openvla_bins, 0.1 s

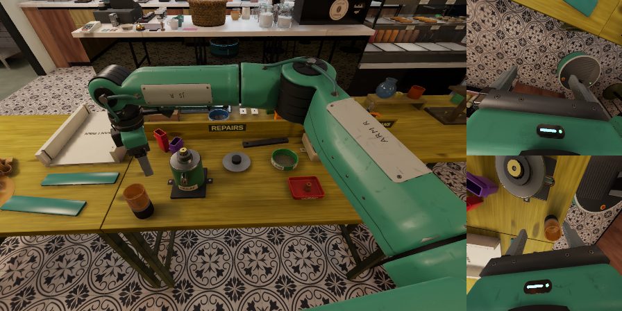R -240 15 547, -1 72 69, 45 62 -64, 76. L -616 119 311, 0 72 70, 99 -12 12, 110. Base. Head -10 44. Camera 577, 0 -72 -70

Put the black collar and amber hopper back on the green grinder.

120 138 127 128 113 114 176 128 128 128 128 128 128 255 128 128 128 128 128
